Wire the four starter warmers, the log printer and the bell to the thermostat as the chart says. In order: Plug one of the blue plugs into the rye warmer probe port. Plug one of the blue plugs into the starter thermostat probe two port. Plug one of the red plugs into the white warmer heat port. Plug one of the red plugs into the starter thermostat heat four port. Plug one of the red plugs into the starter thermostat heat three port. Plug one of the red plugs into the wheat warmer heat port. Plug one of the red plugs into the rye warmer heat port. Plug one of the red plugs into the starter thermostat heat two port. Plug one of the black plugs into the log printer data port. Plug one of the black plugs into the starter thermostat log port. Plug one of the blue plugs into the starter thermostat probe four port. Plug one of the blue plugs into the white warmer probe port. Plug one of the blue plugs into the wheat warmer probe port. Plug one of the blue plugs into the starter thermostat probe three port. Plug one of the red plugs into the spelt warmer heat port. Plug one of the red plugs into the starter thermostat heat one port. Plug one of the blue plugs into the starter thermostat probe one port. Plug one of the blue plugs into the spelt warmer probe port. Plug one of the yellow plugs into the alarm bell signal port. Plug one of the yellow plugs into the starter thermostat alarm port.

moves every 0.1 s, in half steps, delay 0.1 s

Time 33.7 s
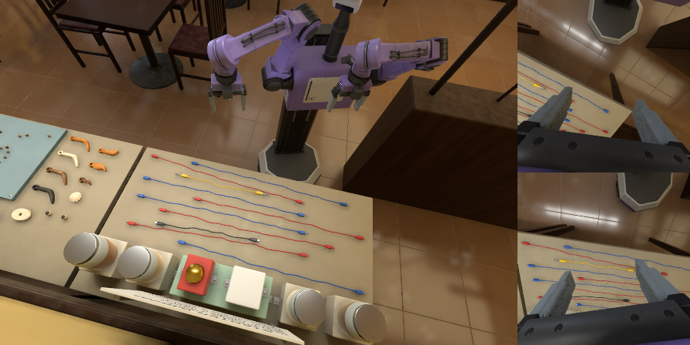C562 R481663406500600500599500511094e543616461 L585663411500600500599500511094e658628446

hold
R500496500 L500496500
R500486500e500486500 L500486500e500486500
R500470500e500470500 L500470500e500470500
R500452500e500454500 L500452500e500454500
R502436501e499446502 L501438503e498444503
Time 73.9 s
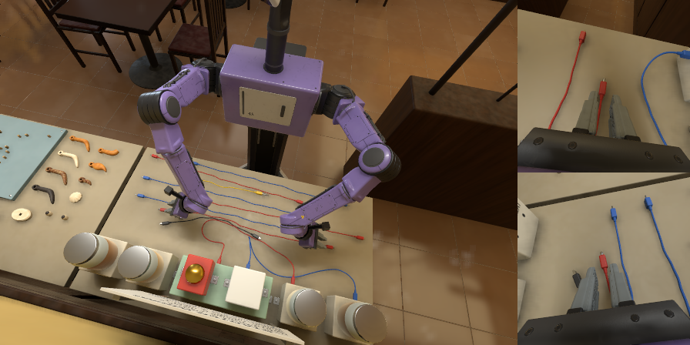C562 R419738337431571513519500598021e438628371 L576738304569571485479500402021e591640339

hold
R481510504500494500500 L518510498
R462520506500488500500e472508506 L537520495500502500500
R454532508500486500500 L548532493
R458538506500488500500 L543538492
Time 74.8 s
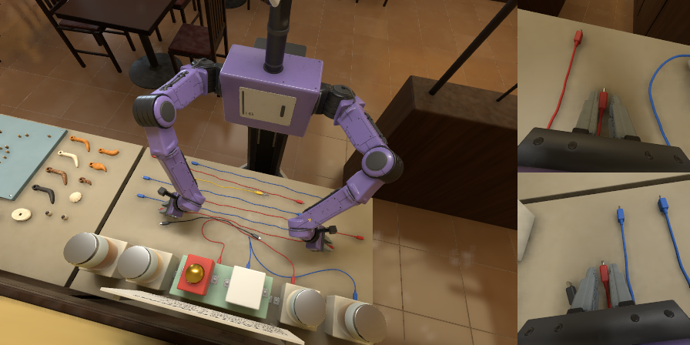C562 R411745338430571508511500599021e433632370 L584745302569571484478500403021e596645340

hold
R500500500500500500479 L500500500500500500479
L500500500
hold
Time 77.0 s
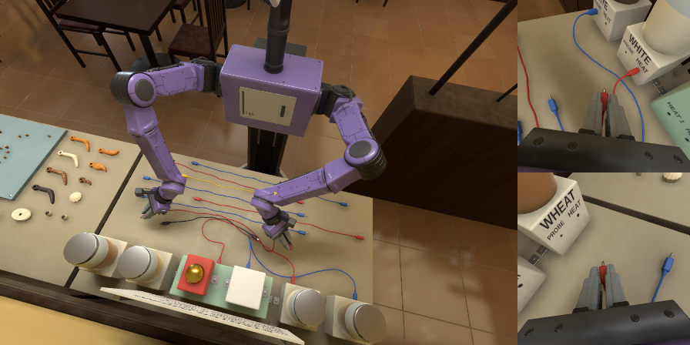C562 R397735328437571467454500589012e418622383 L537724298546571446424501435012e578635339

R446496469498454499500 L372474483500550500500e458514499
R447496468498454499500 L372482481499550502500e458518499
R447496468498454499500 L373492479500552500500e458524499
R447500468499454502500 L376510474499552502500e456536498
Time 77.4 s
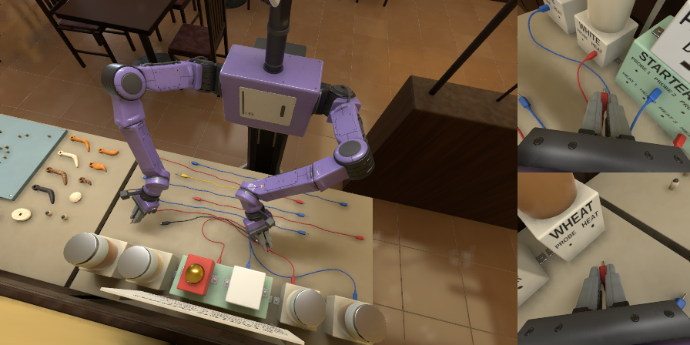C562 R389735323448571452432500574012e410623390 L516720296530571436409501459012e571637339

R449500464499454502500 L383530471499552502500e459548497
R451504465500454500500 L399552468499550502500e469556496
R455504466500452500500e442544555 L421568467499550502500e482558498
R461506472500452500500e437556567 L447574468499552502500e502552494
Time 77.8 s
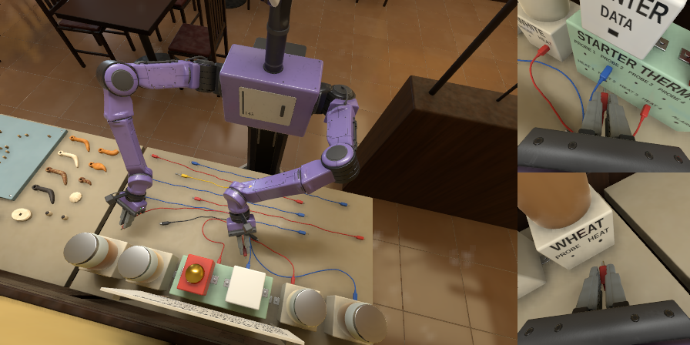C562 R380735317462571440416500554012e402626397 L496723292511571430401501485012e564643339

R467504478500454500500e438564572 L467570474499550502500e515542491
R475502486498460499500e451556564 L483554482499544502500e526528493
R482500491498470499500e465544549 L495538490502536501500e526516493
R489498495497480501500e481524528 L501522496e520508494
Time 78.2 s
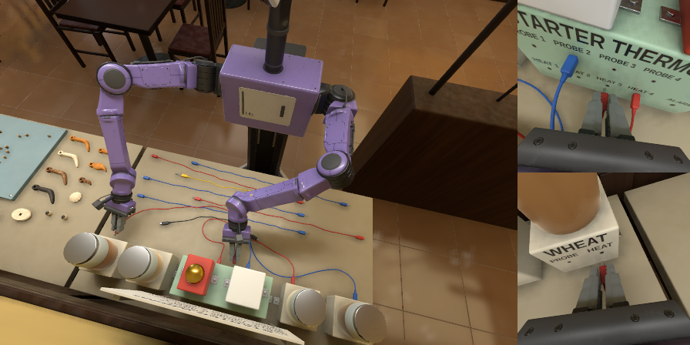C562 R375736313478571433405500531012e393635406 L489734287492570429401501512012e564651338

Re490514515 L504510498500512500500
hold
hold
hold
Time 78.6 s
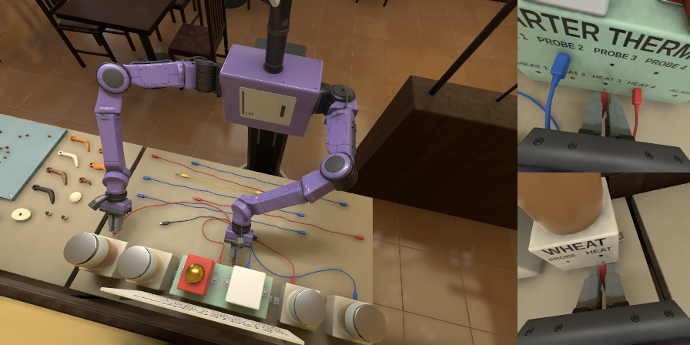C562 R374736313484571431403500522012e391638410 L489736286484570431403500522012e566652338

R500498493 L499500494502498501500
R502498487 L499500490
R500498481 L497500486
R499500483 L498500484
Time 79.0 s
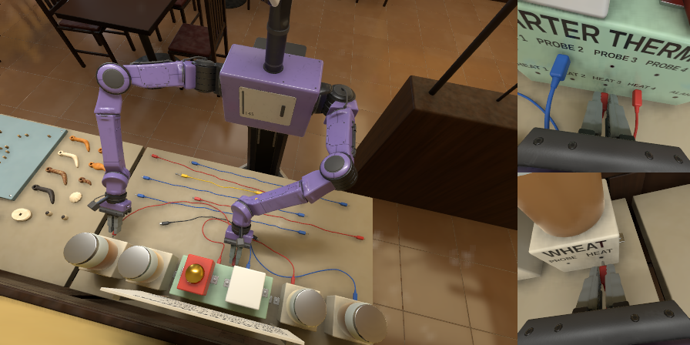C562 R373736312484570431403500522012e391638409 L488736286485571431402500522012e566652338

R498500482 L498500482
R495500482 L496500481
R497498483e503506492
R497498486500500500500e501506496
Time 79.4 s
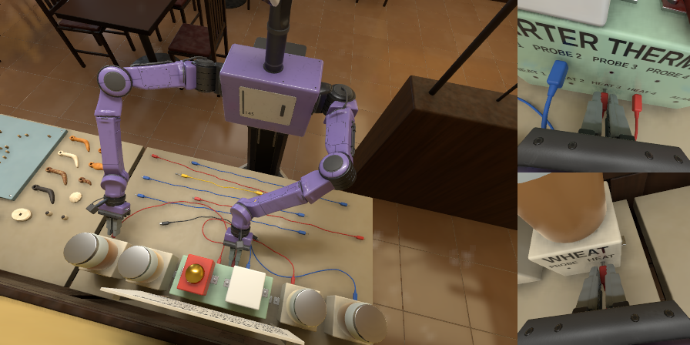C562 R373736310484571431403500522012e392639407 L488736284485571432402500522012e565652338

hold
hold
hold
hold
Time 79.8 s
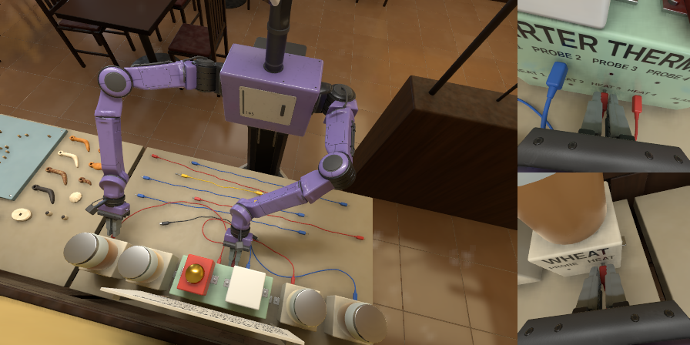C562 R373736309485571432403500522012e393639406 L488736283485571432402500522012e565652338

R497500486494500501500 L498502484496500502500
R496502481493500503500 L496504481493500503500
R495502475492500502500 L495504475492500502500
R493502471493500503500 L494504470
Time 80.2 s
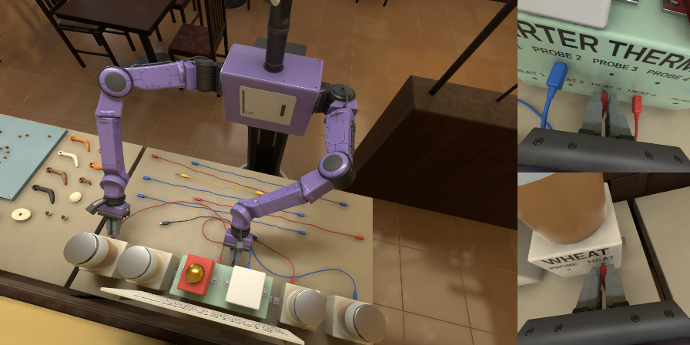C562 R373736309484570431403500522012e392640407 L488736283484570431402499522012e565652338

hold
hold
R498500489500500500500 L497502486499500502500
R499500494503500499500 L499500494500500500500
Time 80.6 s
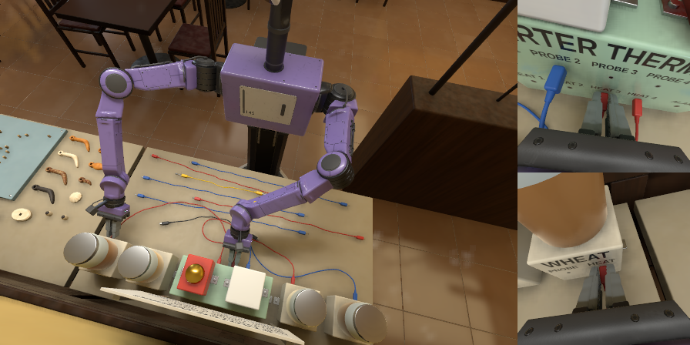C562 R373736308484569430403500522012e392642406 L488736282484570430402500522012e564653338

R500498500e498492506 L500500500503500499500
R502498504e495498511 L502500504
R502500504500500500500e495502511
Re496502509
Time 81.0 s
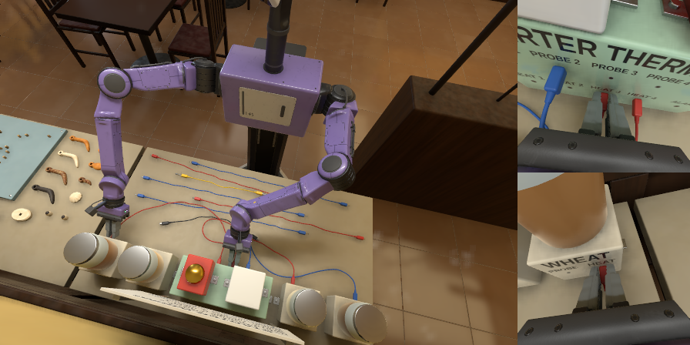C562 R373736308484571431403500522012e392640406 L488736282484571431402500522012e565652338

hold
hold
hold
hold
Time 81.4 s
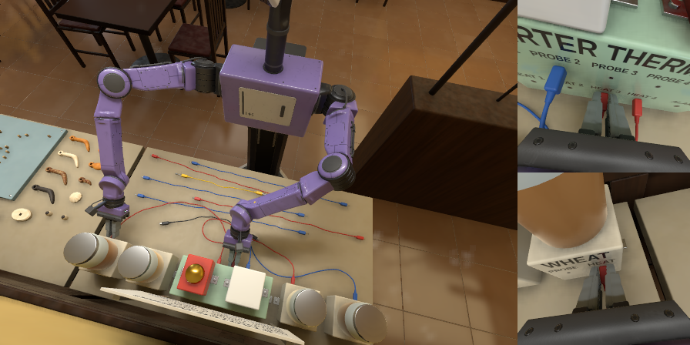C562 R373736308484570431403500522012e391641407 L488736282484571431402500522012e565652338

R502500504500500500510 L502500504500500500510
R502500504500500500509 L502500504500500500509
hold
hold
R502490508 L502492508
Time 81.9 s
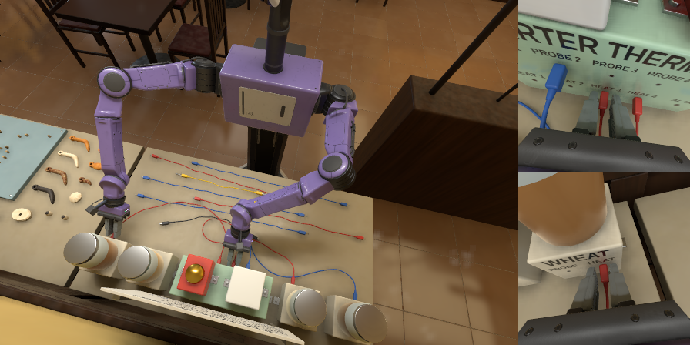C562 R373736308484570431403500522021e391641408 L488736283484570431402500522021e565652338

R505474522 L505476522e516486498
R514462538500504500500e491468542 L517460540502494501500
R525458545500514500500e488470554 L533450555502486501500
R544466550501526498500 L558450564501474503500
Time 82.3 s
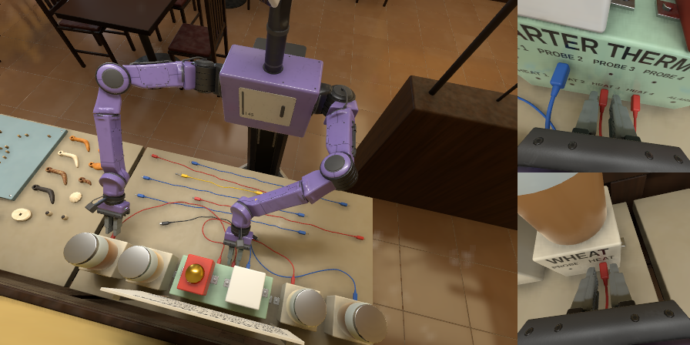C562 R373733311484570431403500523021e391638411 L489734285485571431402500522021e567650338

R564474552501536498500 L587456569501464506500
R580484553501542498500 L611464568500456507500e560456503
R591486550500544500500 L626472566500452512500e570462506
R594490550502546501500e507494483 L633478563500450512500e577468507
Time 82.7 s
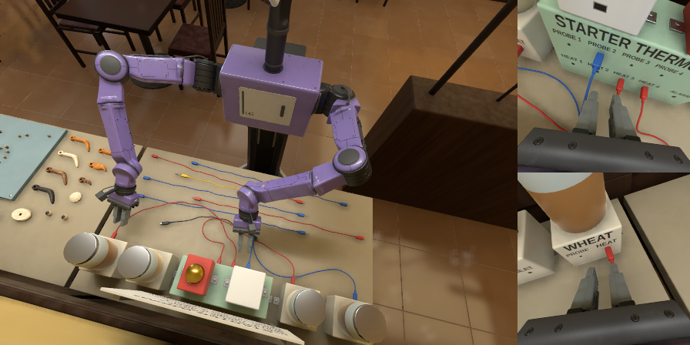C562 R382728319473571435408501539021e388636419 L500726296494571430400497505021e574642338

R595494548502546501500e517484456 L639484558498450513500e579470511
R596498546500546500500 L641490551498452513500e578474515
R596504546500546500500 L644494546497452512500e581476519
R596504546500546500500 L643498544496452509500e580484521
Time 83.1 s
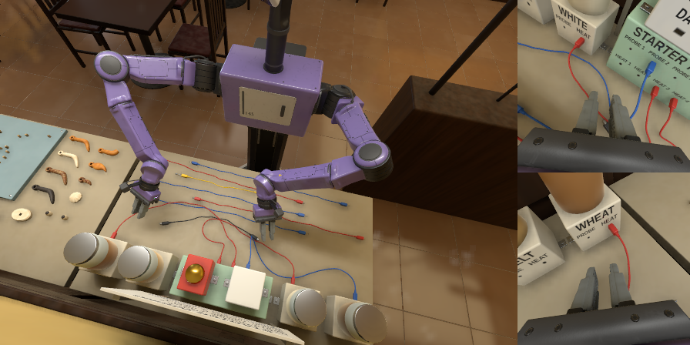C562 R397727327458571444420500560021e390635415 L522723305507570429403489479021e587637339

R596506546500546500500 L646502540497450508500e577490524
R597508545500546500500 L646506536497450505500e578494527
R596510544502546501500 L648510533498450503500e576498530
R596512544502546501500 L649514528500450500500e578502534
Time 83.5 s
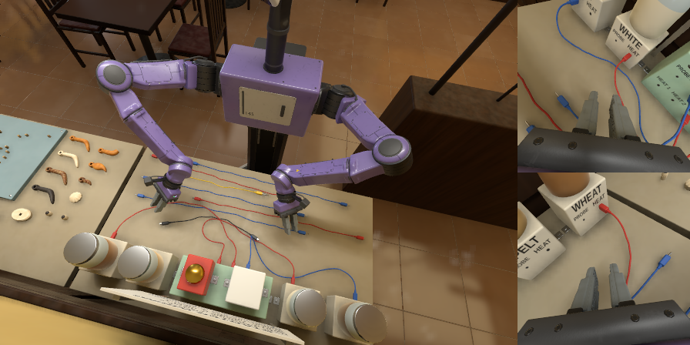C562 R412728334445571456438501579021e397633401 L544723312521570432412483455021e601635343

R596512544502546501500 L648518525502450497500e572504535
R596514544500548500500 L649522521504452493500e575508539
R596514544500548500500 L649524516507452493500e570512543
R594516542500548500500 L648528511508452491500e571516544
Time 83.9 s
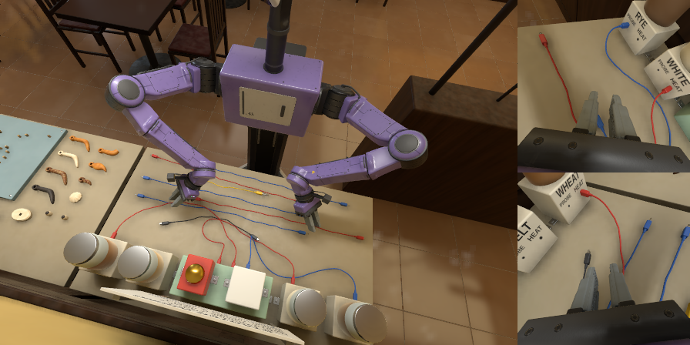C562 R427730341435571472460500592021e410632385 L568725316539570440427483434021e613636349

R594518542501546498500 L649534506511450490500e561520542
R590520538501546498500 L642536502513450492500e548522536
R583522530501546498500 L631538497513450492500e539520528
R571524523501546498500 L611536494513452492500e520518513
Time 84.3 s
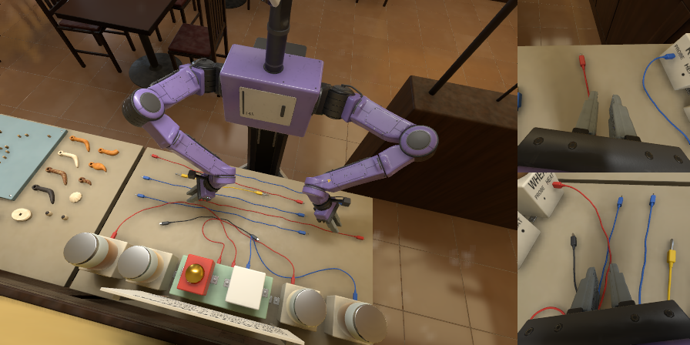C562 R442732348430570489485500599021e426633374 L591730317556571456446490416021e624638356

R558524514501546498500 L590536490512452493500
R544522505501542498500 L566530486510456495500
R530516498500534500500 L543522485507464497500
R517512497500524500500 L524514489506476499500
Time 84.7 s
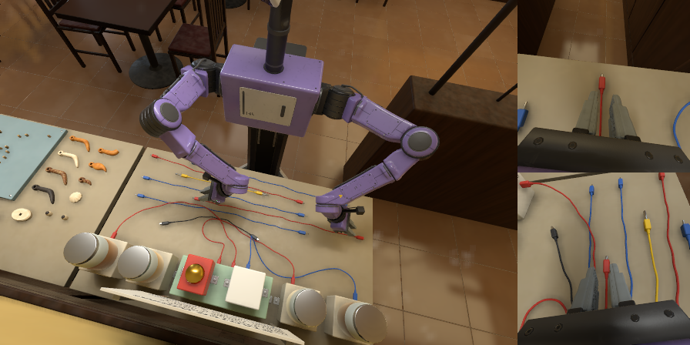C562 R452736351430571507510500599021e437636368 L608736315567571477470498405021e626641357

L510508495503486499500
hold
hold
hold
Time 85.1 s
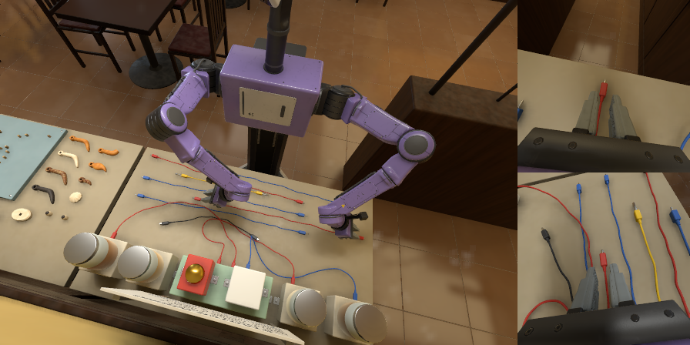C562 R455737350431570515521500598021e440638367 L611738314570571487481500402021e624642355

hold
R479508503 L518508498500504500500e510498507
R460520507500502500500 L534518496499506502500
R448532509 L545532494499508502500
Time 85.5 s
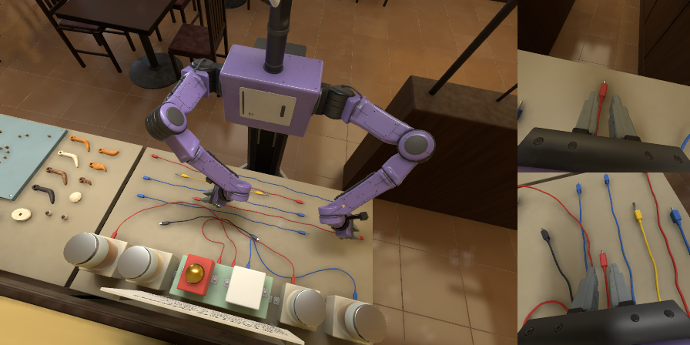C562 R453738350431571515521500598021e440638367 L612738313569571486480500402021e624642355

R453542510 L539540495
R467538507 L528536494500504500500
R478530505 L517530497
R489518502
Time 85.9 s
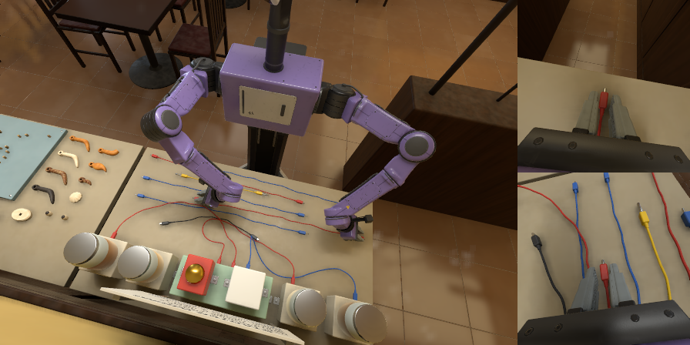C562 R446744352431571516522500598021e436640367 L618744313569571484477500403021e626644356

L503508499
hold
R500500500500500500479 L500500500500500500479
R500500500
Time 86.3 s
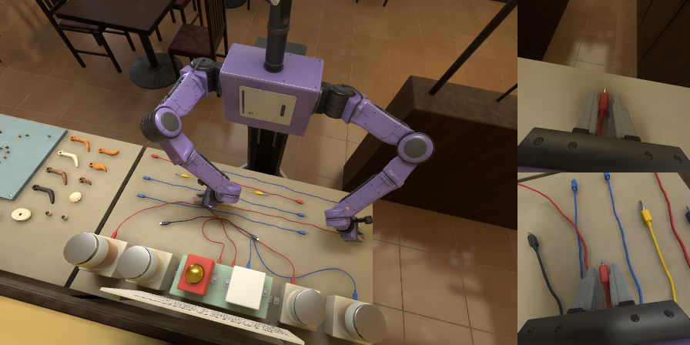C562 R445746352431571515522500598021e435642367 L618746312569571484477500403021e626645356

L500500500
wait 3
R508486498 L492486502
R515472495498498499500e501482503 L486472503500502500500
R528460487496490499500e509472501 L478462500500510500500e512486515
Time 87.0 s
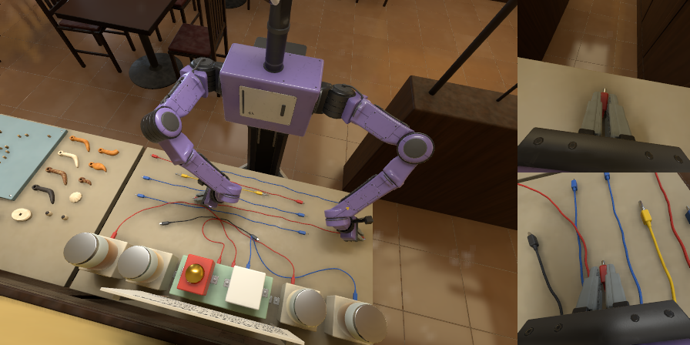C562 R445745352431571516522500598012e435642367 L618745312569571484477500403012e626645356

R536456478492480502500e516472501 L476460496500520500500e518488516
R548458462486468503500 L469462485500530500500e517490518
R558460447482462502500 L465462470498538499500e515490517
R564466435480456501500 L464468457498544499500e510490511
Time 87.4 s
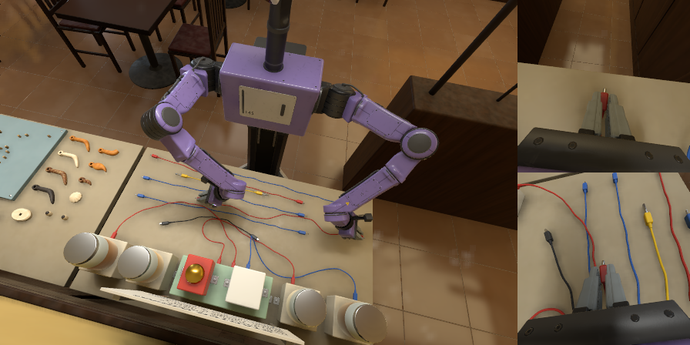C562 R450739349430571507513504599012e437637367 L614739312567571478469500405012e628642358

R564470427479454499500 L462472452500546500500e508494510
R564476425479454499500 L463476447500546500500e510494511
R564480425479454496500 L462480444500546500500
R564482425479454496500 L463484443500546500500
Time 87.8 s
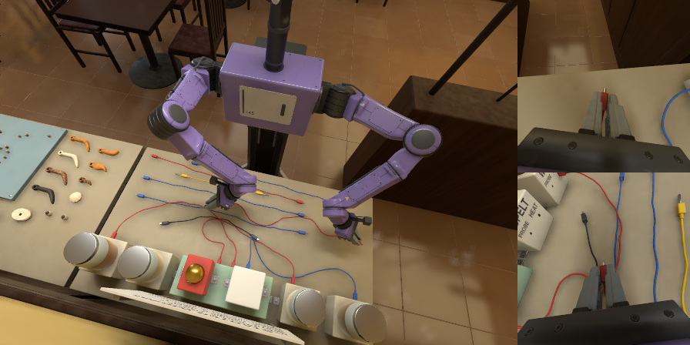C562 R461734338431570482489514598012e443635366 L609735305560571463447500415012e629641360

R563484422480454494500 L465486441500546500500
R563488422481454492500e502510497 L466490442500548500500
R561490421479454491500e495514497 L466492442500548500500
R561494421480452490500e488520497 L467494440499548502500
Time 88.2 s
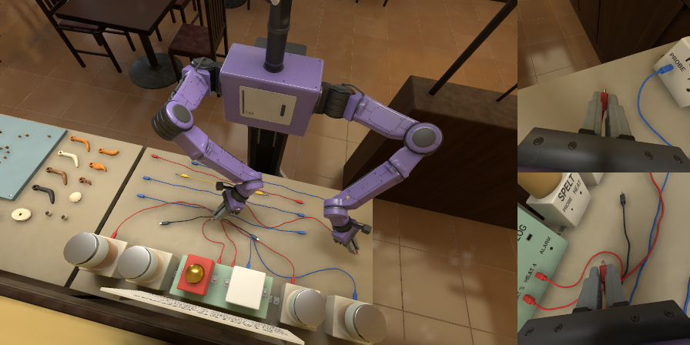C562 R471731325440568458466525590012e445635366 L603732295549571449427501431012e630640360

R561496421480452490500e487518498 L466496439499546502500e505504503
R561500421482452488500e487520498 L466500439499546502500
R560502420483454486500e484522499 L466502439498546499500
R560504420484454485500 L467506440500546500500
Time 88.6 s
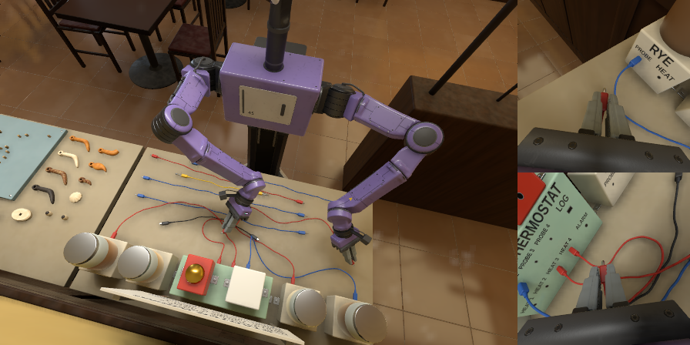C562 R481730313458566438446536576012e444638365 L597732286534571438412500452012e630640361

R560508420487452484500 L466508439500546500500
R558512419487452484500 L466510442500546500500
R557516420487452484500 L466512442499548502500
R551520426488452482500 L468514446499548502500
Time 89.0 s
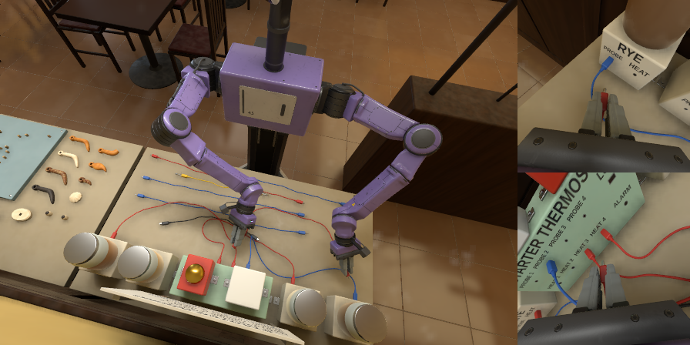C562 R491731299480563424432547556012e442642365 L592733276517571432403501476012e628640359

R545520434489452481500e481538500 L472514451499546502500
R536518445492452480500e469538504 L479512460500546500500
R527516455492454480500 L483510467500544500500
R516512468495460482500 L489506476500540500500
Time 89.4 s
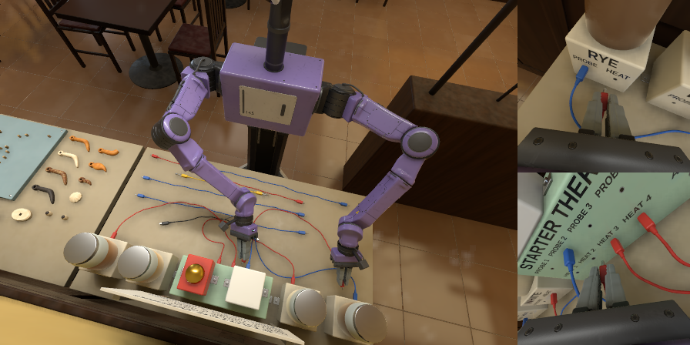C562 R499734288507558419425557535012e441647365 L587735268499571429400500502012e626640356

R509510479497468486500 L493504486500530500500
R504506491498480492500 L497502493500520500500
hold
R500502500
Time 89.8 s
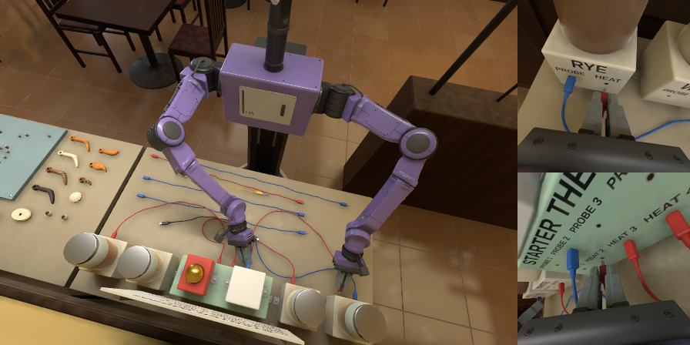C562 R502736284527555421425564518012e436651366 L585736265486571431402501521012e625640356

R498500499
L500500500
hold
R498500499 L499500497
R499502494 L497502493502498501500
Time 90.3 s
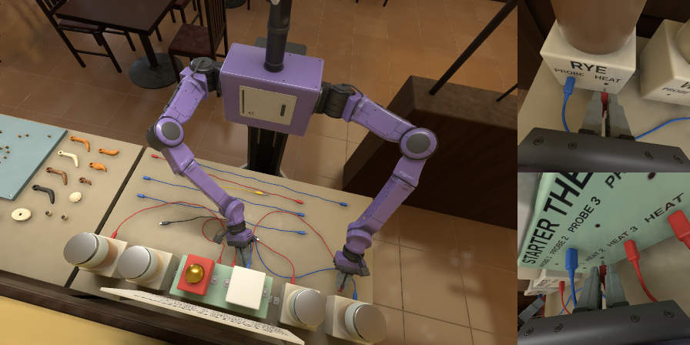C562 R502736283528554421425564517012e435652366 L585736264484571431403501523012e625640356

R498502492 L495502490
R498502489 L494502487
R497502486 L495500485
R497500483e503508499 L495500482
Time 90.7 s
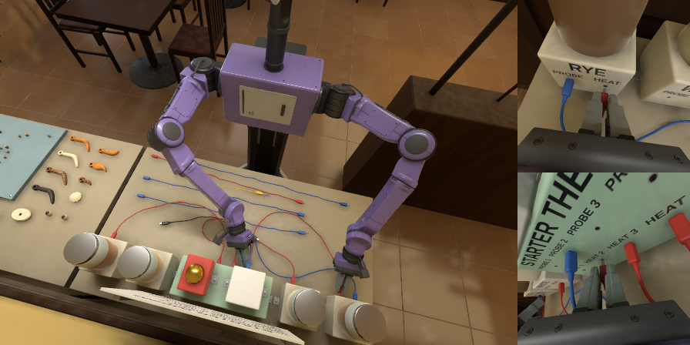C562 R501736282528554421425564517012e435652366 L585736263485571431402500522012e624640354

R497500483e500512500 L497500483
Re500508500
hold
hold
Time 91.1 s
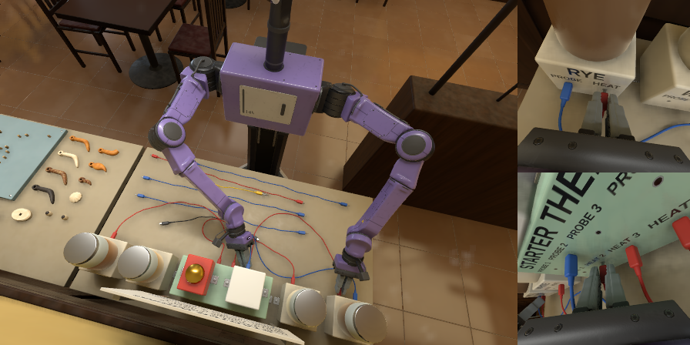C562 R501736281529555421425564517012e436653366 L584736262485571432402500522012e621640353

L499500490497500501500
hold
hold
hold
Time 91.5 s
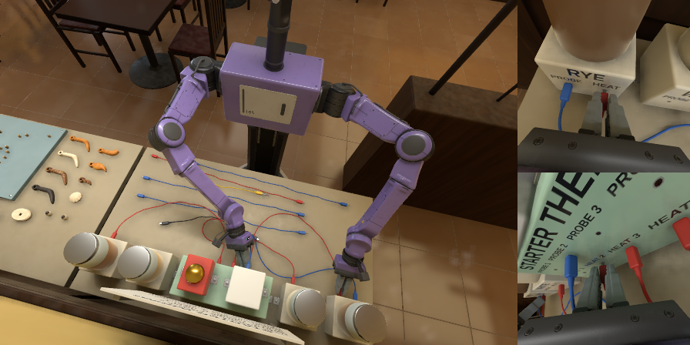C562 R501736281529555421425564517012e436653366 L584736262484571432402500522012e621640353

R495502485496502502500 L497502486496500499500
R496502481494504501500 L496504481494500501500
R495504475493506503500e502522501 L495504475492500502500
R494504470494506501500e503528499 L495504471
R494504470 L495504471494500501500
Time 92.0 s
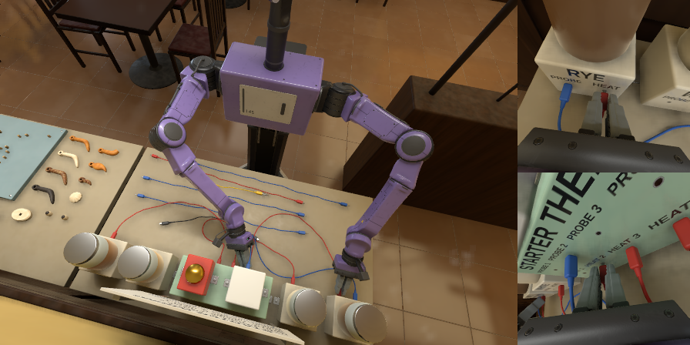C562 R501736281528554420425564517012e436654366 L584736261484570430402500522012e622642353

hold
R497502486500500500500 L497502486500500500500
R496500495500498500500 L499500494503500499500
R498500499503498499500 L500500500
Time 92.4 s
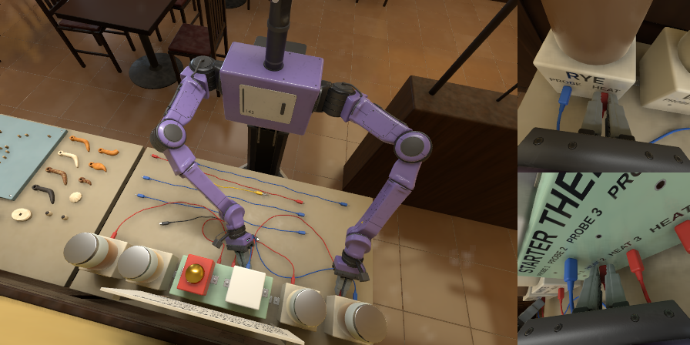C562 R501736279527553420425564517012e436657366 L584736260484569430402500522012e622643353

R498500503 L501500503503500499500
hold
R498500503500500500500
hold
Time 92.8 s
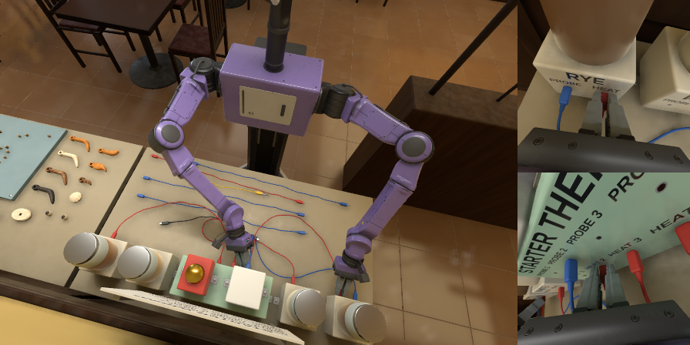C562 R501736279528554421425564517012e434655366 L584736260484571431402499522012e622641353

hold
hold
R498500503500500500510 L501500503500500500510
R498500503500500500509 L501500503500500500509
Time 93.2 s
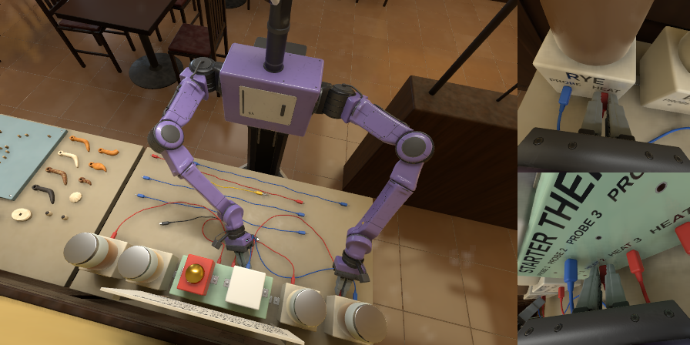C562 R501736279529554421425565517014e434656367 L584736260484571431402499522012e622641353

hold
hold
R501498503 L499496502
R495488518 L502484516
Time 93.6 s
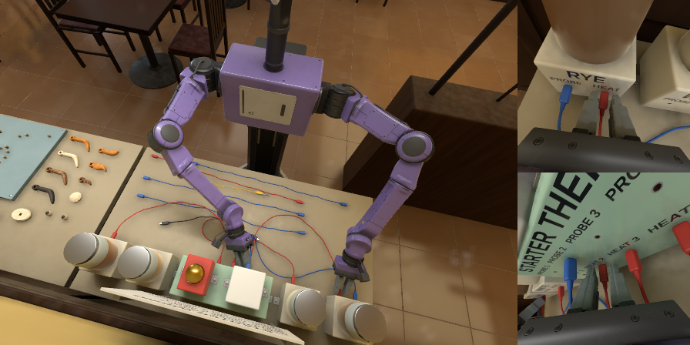C562 R501736280529554421425565517021e434656367 L584736261484571431402499522021e622641353

R486474536502502501500 L504468534501498498500
R472466551507508504500 L496458550500488500500
R458464556512516508500 L479458561500476500500
R440470559517524511500 L455468569500464500500
